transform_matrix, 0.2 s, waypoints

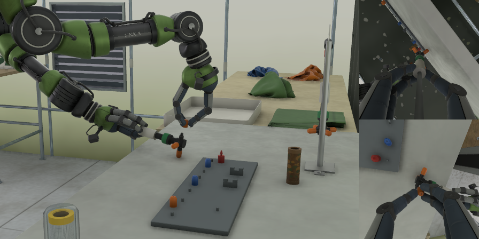R 554 -51 102, -25 9 -96, -97 2 25, 4, tips 0 -10 145, 12 11 147, -12 10 146. L 434 18 61, 83 -54 -13, 29 62 -73, 10, tips 0 17 145, 12 -14 145, -12 -6 145. Base. Camera 454 -1258 380, 6 97 -22, 100 -6 1
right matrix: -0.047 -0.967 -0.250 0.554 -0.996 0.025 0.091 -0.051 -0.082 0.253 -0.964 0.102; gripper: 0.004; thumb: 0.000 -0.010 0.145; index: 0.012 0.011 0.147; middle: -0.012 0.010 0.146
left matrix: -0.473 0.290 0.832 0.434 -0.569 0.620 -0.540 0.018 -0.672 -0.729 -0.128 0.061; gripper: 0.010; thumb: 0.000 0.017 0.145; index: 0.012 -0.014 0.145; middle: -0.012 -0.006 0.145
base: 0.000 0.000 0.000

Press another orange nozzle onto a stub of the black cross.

right matrix: -0.047 -0.967 -0.250 0.554 -0.996 0.025 0.091 -0.051 -0.082 0.253 -0.964 0.101; gripper: 0.000; thumb: 0.000 -0.007 0.143; index: 0.012 0.007 0.145; middle: -0.012 0.008 0.145
left matrix: -0.473 0.289 0.832 0.435 -0.568 0.622 -0.539 0.018 -0.673 -0.728 -0.130 0.061; gripper: 0.000; thumb: 0.000 -0.016 0.127; index: 0.012 0.022 0.121; middle: -0.012 0.008 0.139
